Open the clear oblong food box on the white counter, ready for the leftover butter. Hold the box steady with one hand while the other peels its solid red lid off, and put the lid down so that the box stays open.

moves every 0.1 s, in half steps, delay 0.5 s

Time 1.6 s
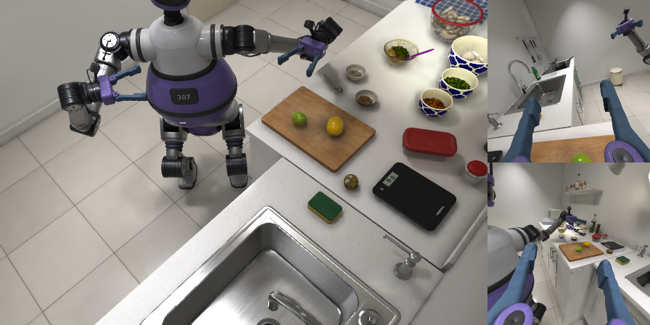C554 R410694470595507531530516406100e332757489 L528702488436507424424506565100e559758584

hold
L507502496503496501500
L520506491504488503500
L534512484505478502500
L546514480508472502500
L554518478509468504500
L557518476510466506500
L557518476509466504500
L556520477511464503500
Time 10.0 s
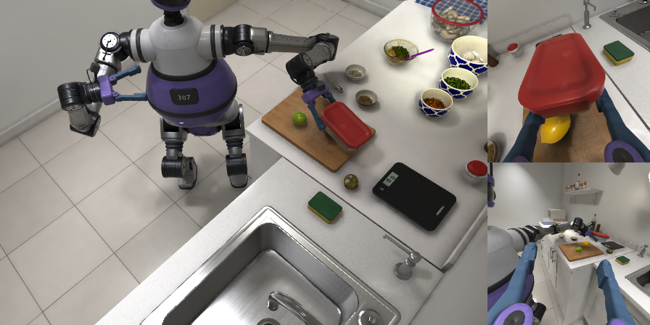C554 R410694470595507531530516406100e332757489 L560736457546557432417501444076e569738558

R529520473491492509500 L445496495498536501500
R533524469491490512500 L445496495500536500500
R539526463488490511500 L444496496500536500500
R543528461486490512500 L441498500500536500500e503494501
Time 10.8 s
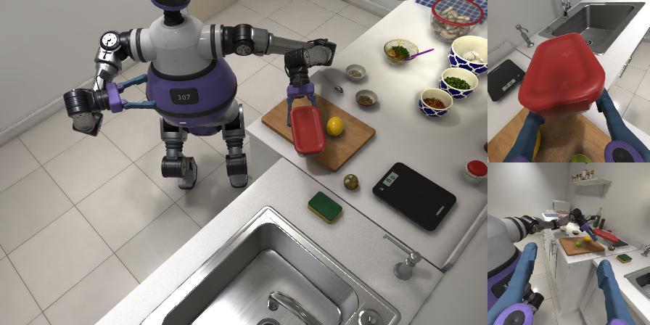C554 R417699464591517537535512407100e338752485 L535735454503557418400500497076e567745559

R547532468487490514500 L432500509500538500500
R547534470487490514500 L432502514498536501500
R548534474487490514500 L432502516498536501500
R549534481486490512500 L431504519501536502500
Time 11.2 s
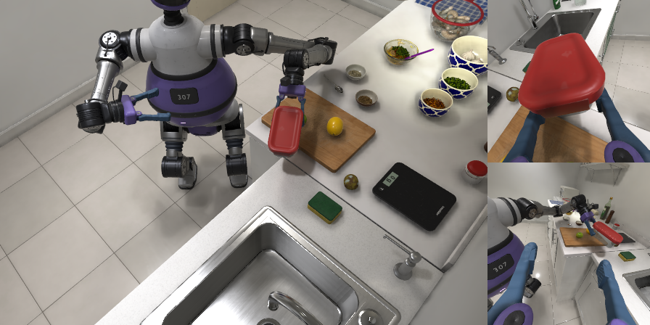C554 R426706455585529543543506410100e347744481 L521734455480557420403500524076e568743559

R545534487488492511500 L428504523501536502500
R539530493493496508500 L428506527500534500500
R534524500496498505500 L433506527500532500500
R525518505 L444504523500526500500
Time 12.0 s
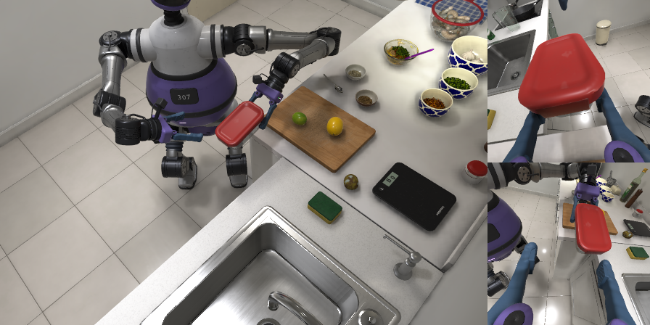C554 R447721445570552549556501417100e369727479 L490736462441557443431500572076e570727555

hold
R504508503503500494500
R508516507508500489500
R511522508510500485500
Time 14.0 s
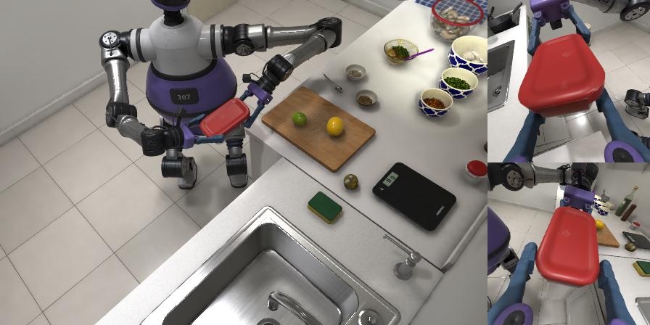C554 R461731452577536553557499418100e373743481 L481737466433557453443500582076e569717553

R500500500500500500490
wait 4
R500496500497500504500
R500490500495500507500
R501486502492500511500
R503484501490500515500
R504482503490500515500
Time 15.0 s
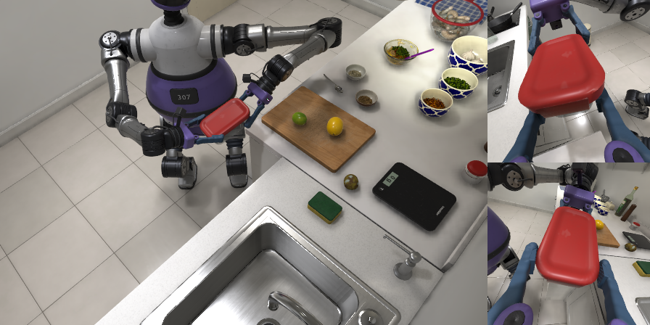C554 R461731452577536553557499418097e373743481 L481737466433557453443500582076e569717553

R504480503491502514500
R504482503493500508500
R503482501496500505500
R501484502
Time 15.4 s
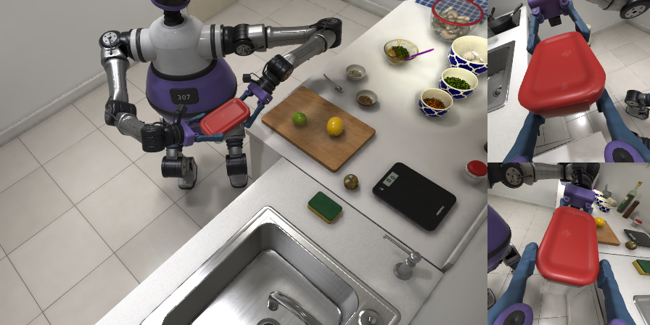C554 R461730452575542552557499418097e373739481 L481737466432557453443500582076e569718553

R500484500
R499480498
R499478498
R500476500
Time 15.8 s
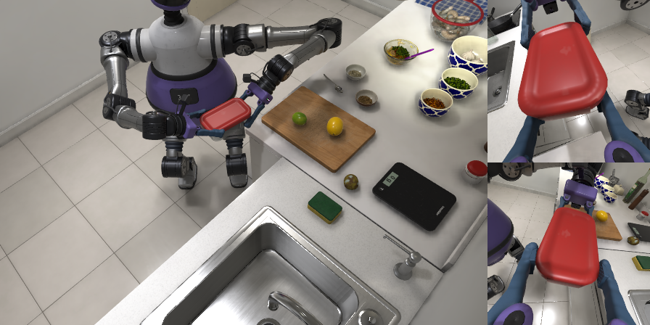C554 R462726453570553548557499418097e375732480 L481737466432557453443500582076e569718553

R500470500
R497466499
R494464497
R488466491
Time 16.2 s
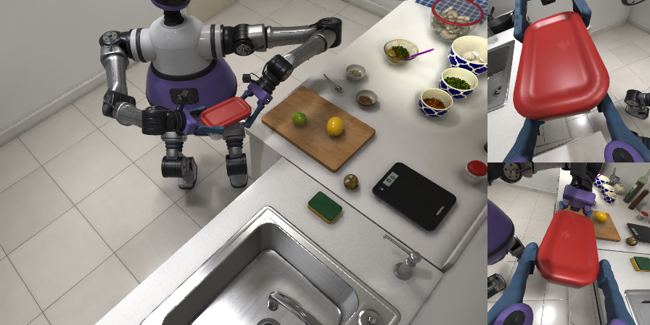C554 R462722453570554548557499418097e376728480 L481737466433557453443500582076e569717553

R485470490
R490482494
hold
hold
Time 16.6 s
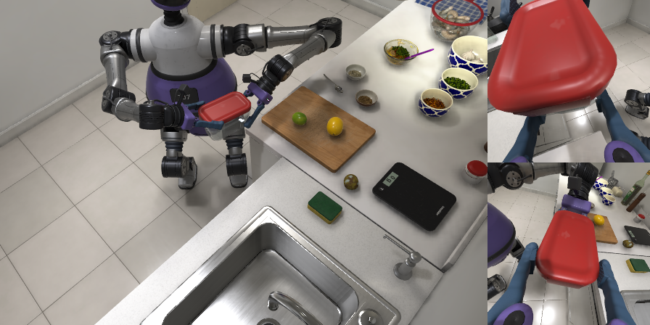C554 R462716453570553548557499418097e377723480 L481737466433557453443500582076e569717553

L518498491500492500500
L536496483500482500500
L553494476500474500500
L565494472500468500500
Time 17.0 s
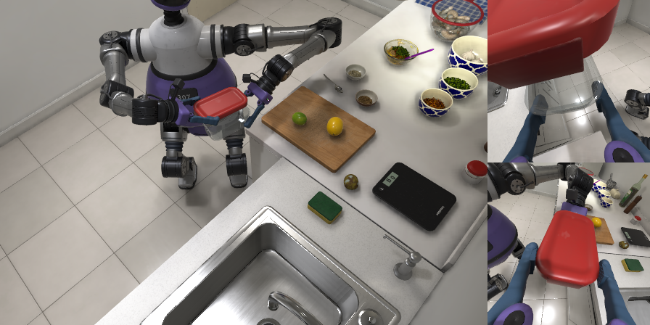C554 R459709451570553548557499418097e377718481 L481737466433557453443500582076e569717553

L572494473500464500500e498560508
Re495494498 L573494475500464500500e497546511
L570496478500462500500
L569496481500462500500
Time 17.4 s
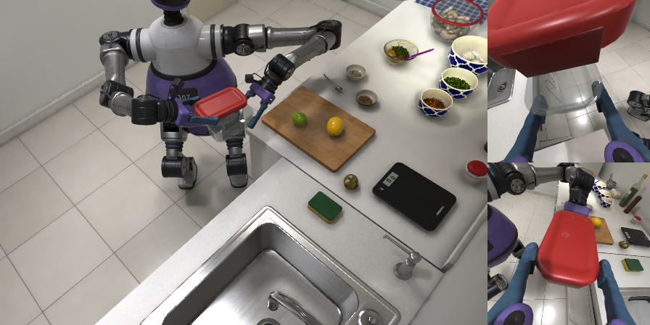C554 R459709451570553548557499418097e377718481 L485736464436557449437500578076e569722554

L568498486500462500500
R499500498 L567498489499462498500
L565500490499462498500
L563500491500462500500
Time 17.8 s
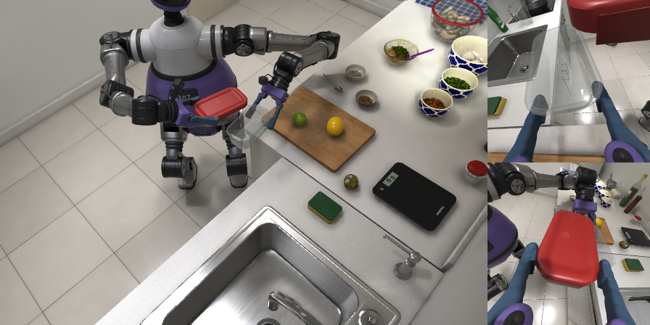C554 R459710451570553548557499418097e377717481 L500735458451557434420500559076e569734556

L561500495502462499500
L560500497501464497500
L559502500499464498500
L557504501500462500500
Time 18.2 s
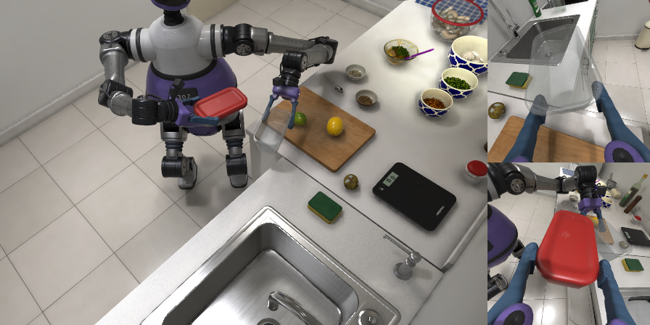C554 R459710451570553548557499418097e377717480 L516734455472557423406499534076e568742558

L556504502500462500500
L553502506500462500500
L552504508500464500500
L553504506499464498500
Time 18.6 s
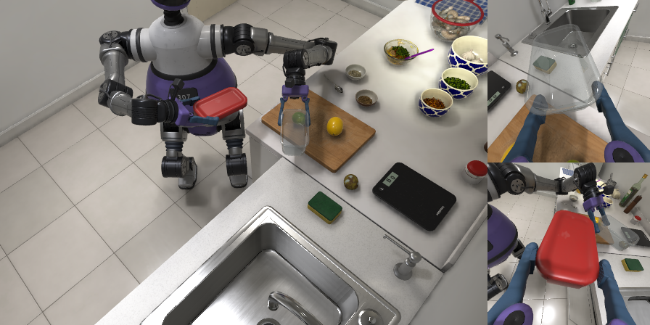C554 R459709451570553548557499418097e377717480 L530734454495557418400500505076e568743558

L553504506499462498500
L553502506502462499500
L555502505502464499500
L556502504500464500500
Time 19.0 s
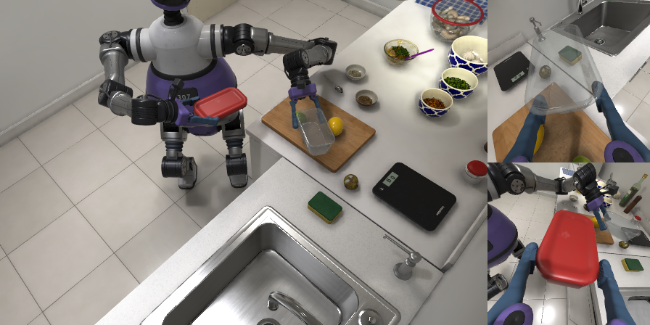C554 R459709451570553548557499418097e377717480 L542735454519557420403499476076e568743558

L558502503500462500500
L557500501500462500500
L558500498500464500500
L558500498499464498500
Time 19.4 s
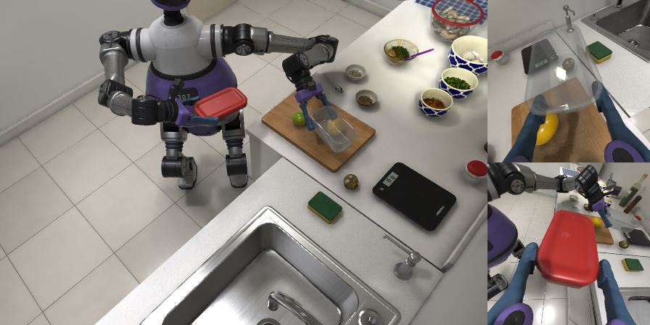C554 R459709451570554548557499418097e377717480 L554736455541557429414500450076e569738558

L558500498499464498500e494436476
L562498496500464500500e491442471
L571500496500464500500e488444470
L581500495500466500500e487448471
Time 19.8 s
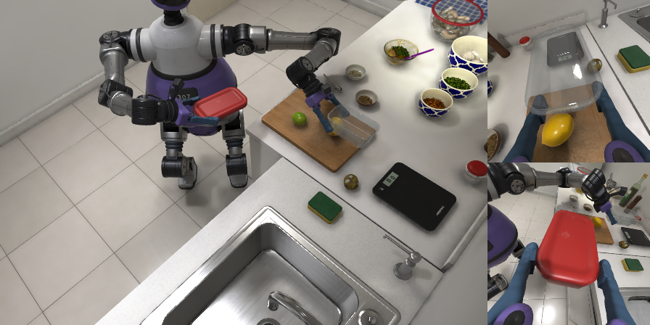C554 R459709451570554548557499418097e377717480 L568737456560558444432499427076e570728555

L592498494500474500500e490470478
L602498491500484500500e494488480
L605500489
L605504489499500498500
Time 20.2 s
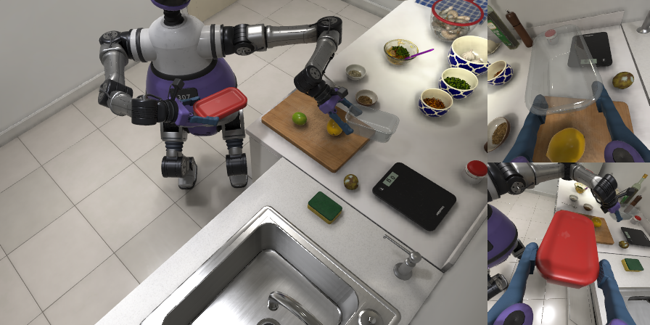C554 R459709451570553548557499418097e377717480 L581737455573557463455500411076e568714550

L601516489
L596534489
L579558491
L557574492
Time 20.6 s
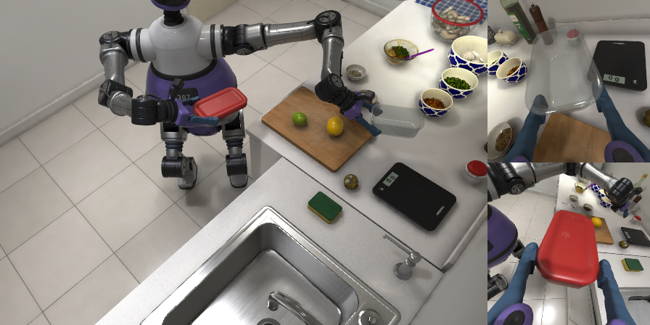C554 R459709451570554548557499418097e377717480 L602737453579558479475500403076e566706545

L534578495
L515574499
L505564502
L501552502e502516490
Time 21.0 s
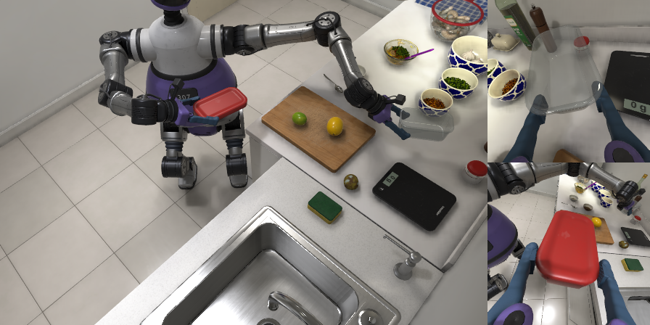C554 R459709451570554548557499418097e377717480 L624741451579558480476500403076e565705540

L498538501e502514495
L498526501e501508493
L499514498e500506496
L500504500
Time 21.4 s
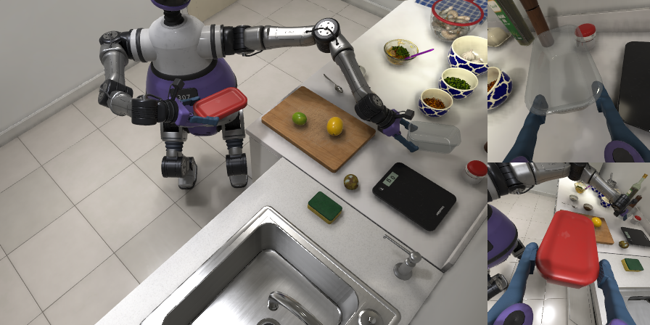C554 R459709451570554548557499418097e377717480 L633757450579557480476500403076e564708535

hold
hold
L500502500500500500524
hold
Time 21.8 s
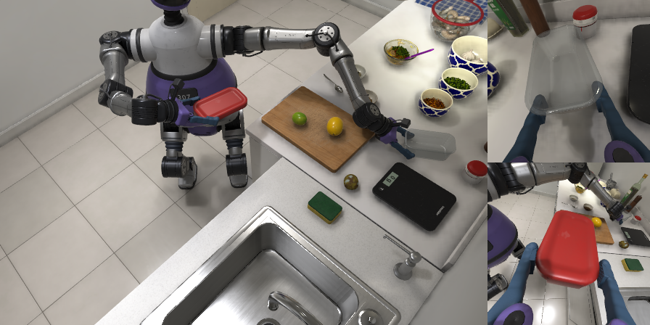C554 R459709451570554548557499418097e377717480 L633766450579557479475500403076e564710533

hold
hold
L498496501
L488482504
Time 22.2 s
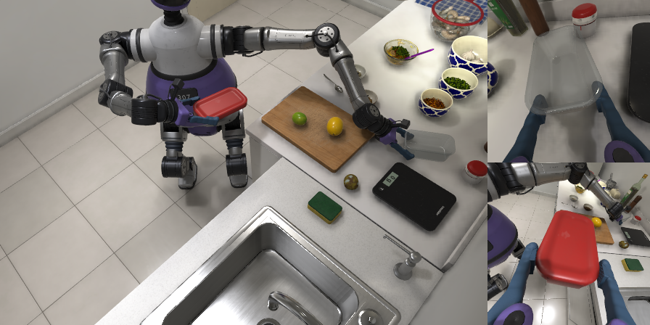C554 R459709451570553548557499418097e377717480 L633767450579557479475500403076e564711533

L478466505
L473442505
L472422508
L474406507
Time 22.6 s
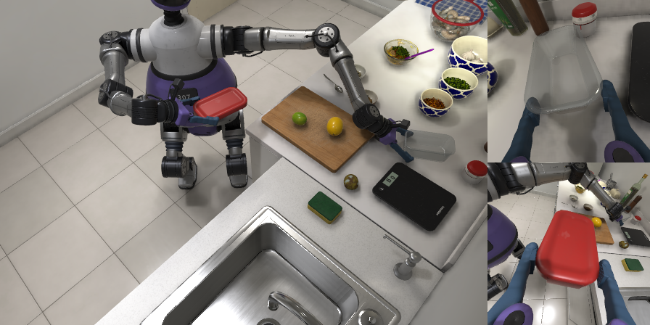C554 R459709451570553548557499418097e377717480 L633767450579557479475500403100e564711533

L479400507
L478398505
L473398505
L460404510e497478506
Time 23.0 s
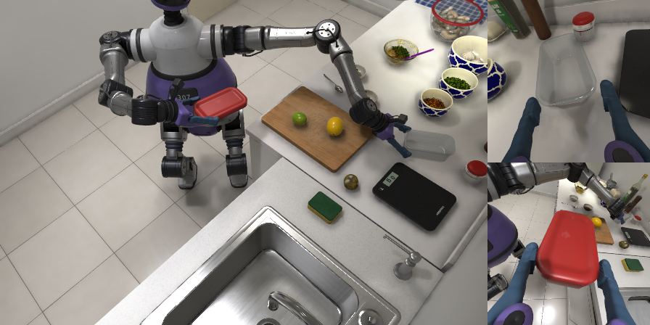C554 R459709451570553548557499418097e377717480 L629759451579557479475500403100e565710538

L444416514e498486510
L428434518
L416450520502502499500
L407468521500510500500
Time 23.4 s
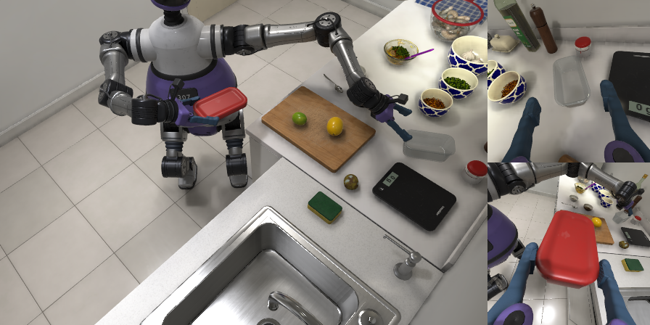C554 R459709451570553548557499418097e377717480 L624737452579557479475499403100e566706543

L405482522498520501500
L416490518498530501500
L428494514498536501500
L437496509498536501500
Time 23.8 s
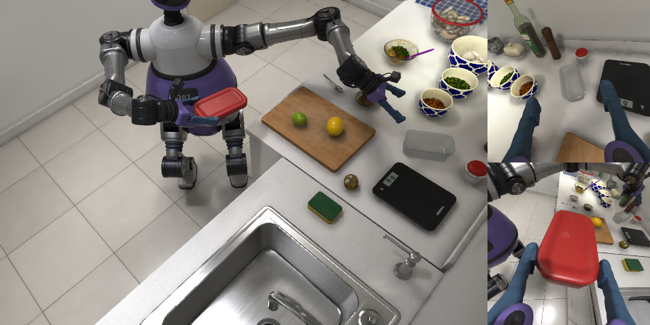C554 R459709451570553548557499418097e377717480 L611719455579557479474499403100e565702546

L441496509498536501500
L443496508498538501500
L443496508498538501500
L443496508498536501500
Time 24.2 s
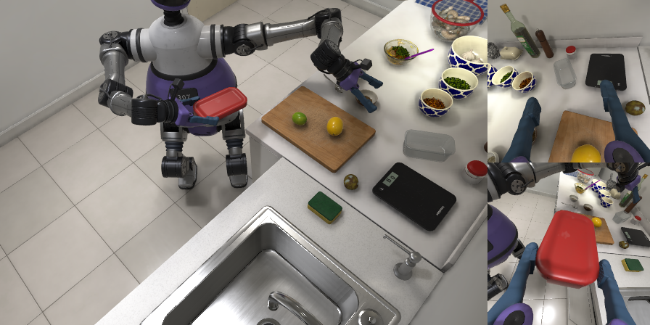C554 R459709451570553548557499418097e377717480 L591713460575557466460499408100e568708552

L444494510498536501500
L444494510497536499500e496540502
L444494510497536499500e496536500
L442494511498538501500e494536494
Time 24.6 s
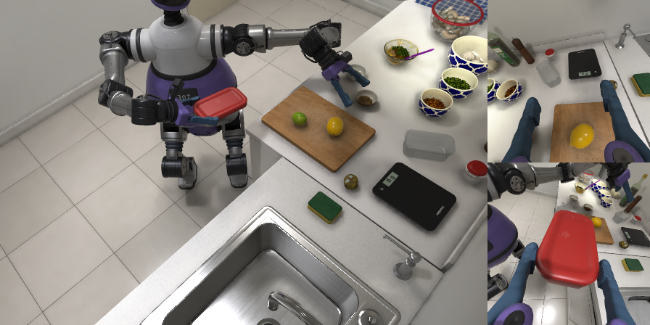C554 R459709451570553548557499418097e377717480 L577711462562556445436497423100e570723555

L442492511496538502500e495530498
L442494511496536502500e495524498
L443494512498536501500e495522496
L443492512498538501500e495520491
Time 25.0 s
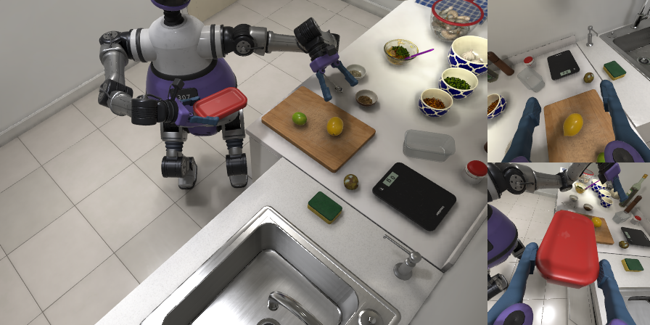C554 R459709451570553548557499418097e377717480 L565710465545554429417496445100e569734555

L442492511498538501500
L442492511498536501500
L441494513498536501500
L442494515497538499500
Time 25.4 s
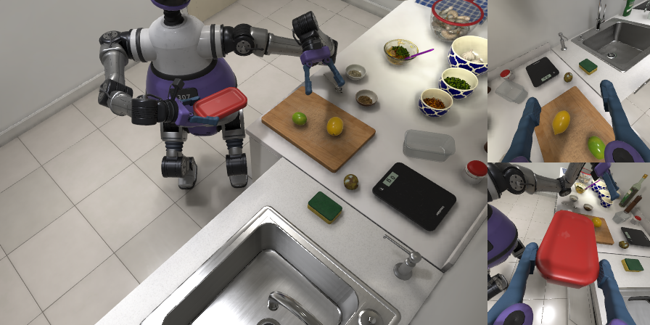C554 R459709451570553548557499418097e377717480 L552708467522553418405495471100e568741554

L443492512496538500500
L443492512496536502500
L442494515498538501500
L441494513498538501500
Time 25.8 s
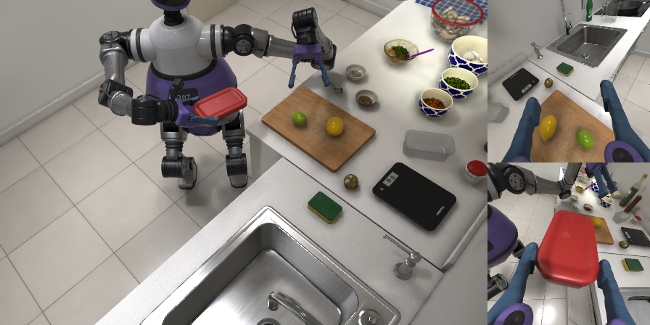C554 R459709451570553548557499418097e377717480 L539706470498552414400495499100e567745553

L442494511498538501500
L441498509498538501500
L442500506496536502500
L442504502496536500500
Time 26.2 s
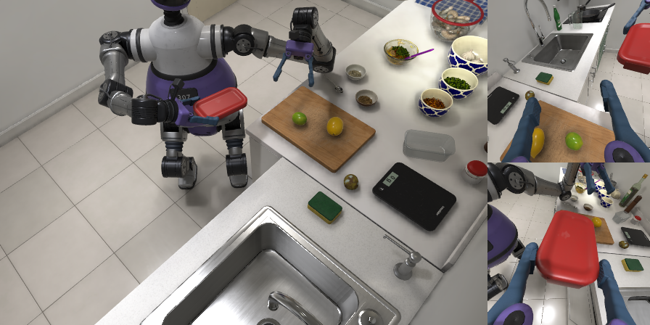C554 R459709451570554548557499418097e377717480 L526705473474549417404495527100e566746551

L439508496497536499500
L433516489498536501500
L431522482498532501500
L444522480498522501500
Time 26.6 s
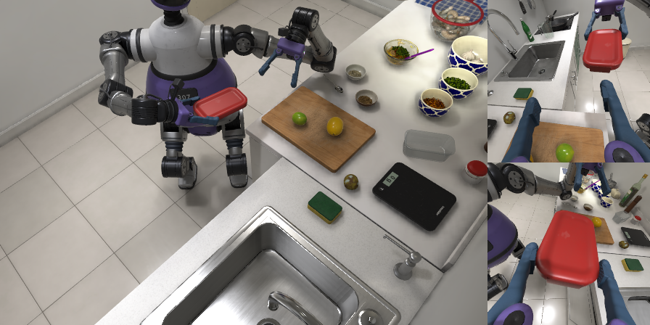C554 R459709451570554548557499418097e377717480 L512704476451548428416495554100e567744550

L461520482498514501500
L481512490
hold
hold
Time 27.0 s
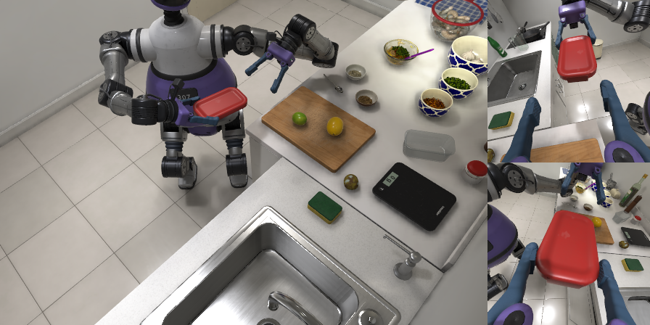C554 R459709451570554548557499418097e377717480 L498706475433547443434497575100e568739550

L486504491497500499500
L473506483e500414530
L469506480496500497500e493394529
L470506478
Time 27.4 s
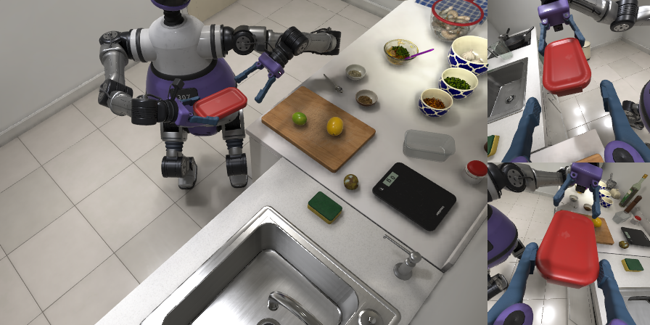C554 R459709451570553548557499418097e377717480 L489710471426547451443497582100e569728553

L473502480
L477500483
L482500487
L486500491
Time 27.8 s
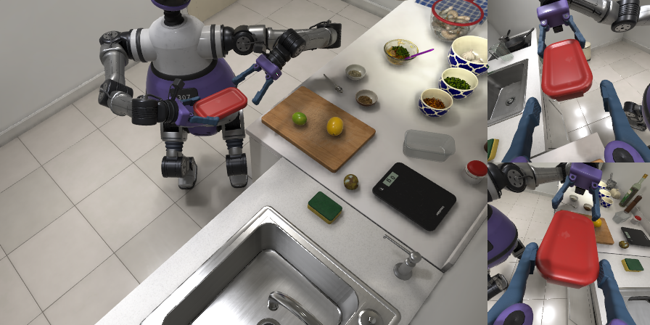C554 R459709451570553548557499418097e377717480 L486711470426546450443498582100e569719556

L493500495
hold
hold
L501500502500500500460
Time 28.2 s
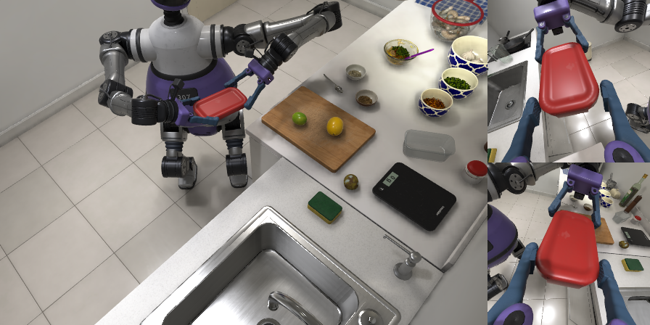C554 R459709451570553548557499418097e377717480 L480711465427546450444500583100e566702557

L500502500500500500460
L500502500500500500460
L500500500
L500500500500500500490
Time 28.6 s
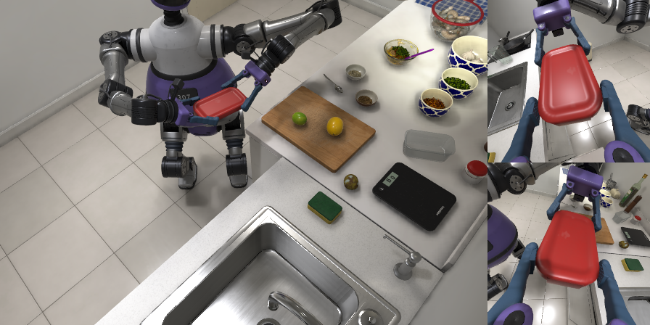C554 R459709451570554548557499418097e377717480 L478711464427546450444500583100e565699555

L500500500500500500490
L500500500500500500490
hold
hold
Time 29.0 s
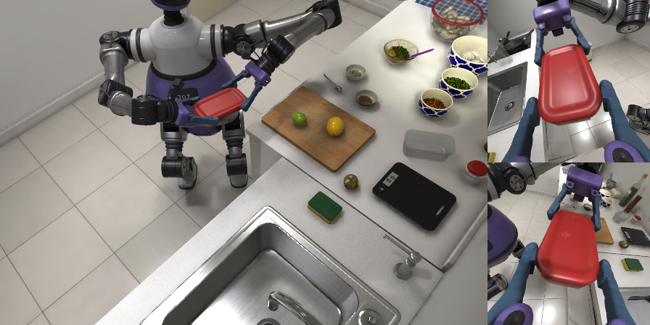C554 R459709451570554548557499418097e377717480 L478711464427546450444500583098e565699556

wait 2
R500500500500500500510
R497500499 L499502498
R489498492
R479496486
R467494481
R456492481 L502500499500498500500
R441492488 L512508489500492500500
R429494499 L525516475502484499500
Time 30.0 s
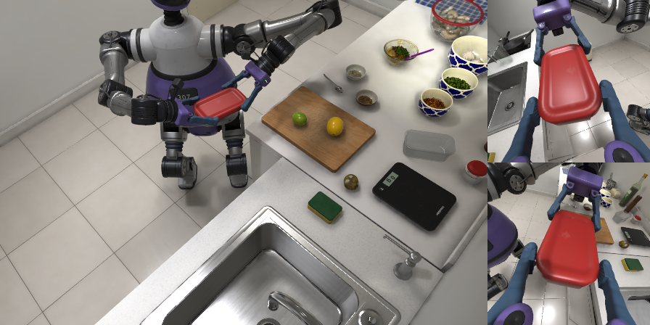C554 R459709451570554548557499418100e377717480 L478712464427546450444500583098e565699555

R421496506 L536524462502476499500
R421496509 L545530453502470499500
R434496508 L551534448502466499500
R451496506e455506501 L557534445501464497500
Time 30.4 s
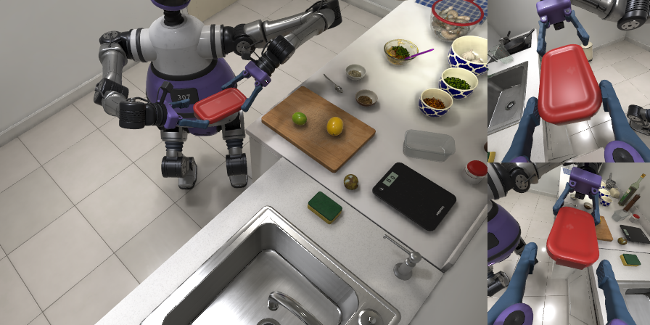C554 R450708447570554548557499418100e374715480 L479712463427546449442500582098e565699556

R475498504e471498502 L557536445503464496500
R492498502e491496500 L557536445504464498500
L557538445502464499500
L556540447502464499500
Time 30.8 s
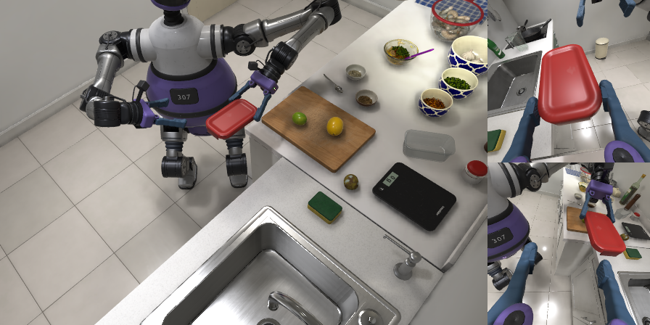C554 R433707448570554547556499417100e359721478 L487718454439547437428499569098e564696557

L546540455502466499500
L537540464502472499500e400424436
L533538469501474497500e435462442
L527540474502476499500e470492453
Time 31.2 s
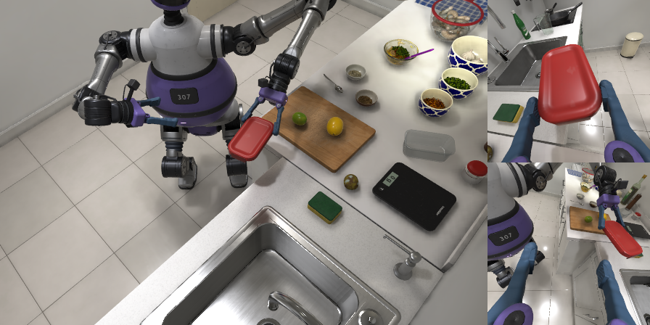C554 R428706449570554547557499418100e353722478 L500726442458550424412499547098e557680555

L524542481502478499500e488506457
L520540482502480499500e495512462
L518548483502476499500e496516454
L517564486502472499500e497524443
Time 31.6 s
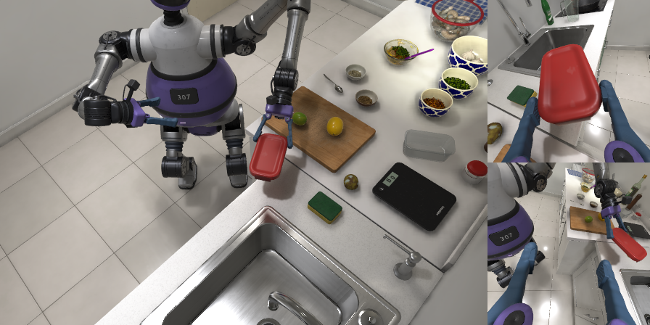C554 R428706449570554548557499418100e353722478 L510735433477551417403499526098e537661544

L513570491502472499500e503532442
L509566495502476499500e511540449
L506558499502484499500e522544461
L503550501500492500500e531548474
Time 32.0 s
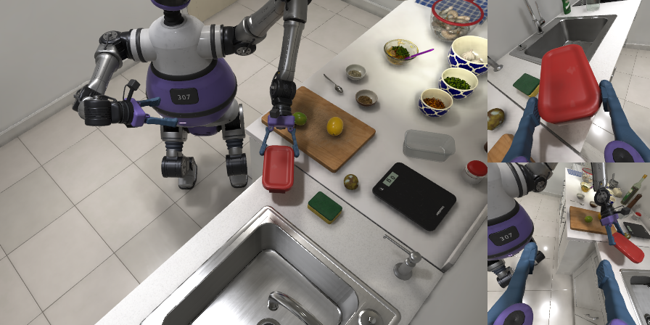C554 R428706449570554548557499418100e353722478 L515744428492552415400499509098e533661534

L500538500e531542486
L500526500e524532494
L500514500e514518497
Le506506499
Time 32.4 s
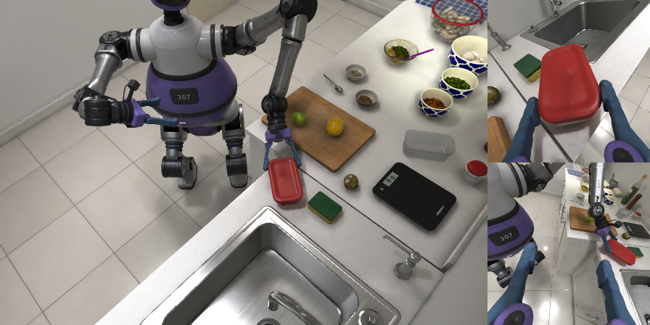C554 R428706449570554548557499418100e353722478 L517759426509553416401500489098e534668522

hold
hold
L500502500500500500510
hold
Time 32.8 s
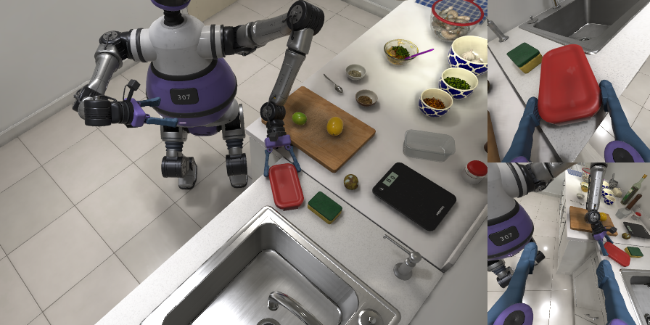C554 R428706449570554548557499418100e353722478 L518767426511553416401500487098e540677517

hold
L499498507
R500500500 L497492520e512500518
L494484531e524502532
L495476537e527500542
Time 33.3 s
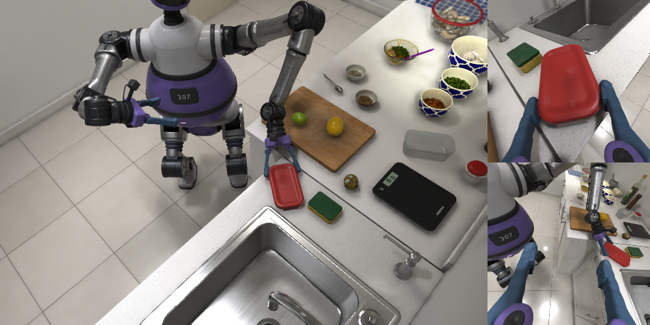C554 R428706449570554548557499418100e353722478 L518767426511553416401500487098e541678517

L495460537e523490551
L496444534e513478559
L496432531e507472564
L497428529e498468564
